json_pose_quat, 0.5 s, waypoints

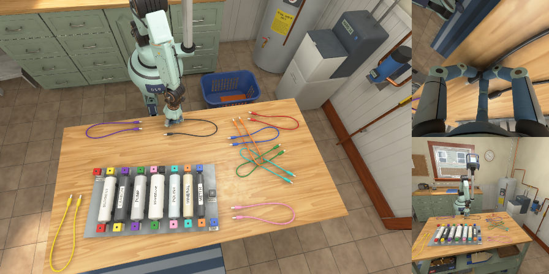R 333 47 8, 0 -16 -99, 95 29 -5, 9, tips 0 -15 133, 8 7 132, -4 10 130. Base. Camera 894 81 937, -42 13 -90, 20 98 4
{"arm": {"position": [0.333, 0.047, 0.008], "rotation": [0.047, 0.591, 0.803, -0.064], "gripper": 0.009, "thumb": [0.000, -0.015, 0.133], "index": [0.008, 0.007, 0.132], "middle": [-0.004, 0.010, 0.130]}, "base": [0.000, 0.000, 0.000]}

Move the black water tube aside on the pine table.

{"arm": {"position": [0.334, 0.046, -0.002], "gripper": 0.000, "thumb": [0.000, -0.004, 0.126], "index": [-0.001, -0.001, 0.123], "middle": [0.001, 0.000, 0.123]}}
